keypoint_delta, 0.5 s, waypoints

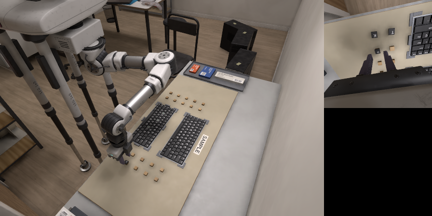R -197 749 451, 0 100 0, 46 0 89, 32. Base. Camera 807, -4 71 70, 100 5 0

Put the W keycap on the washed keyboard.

R499527499
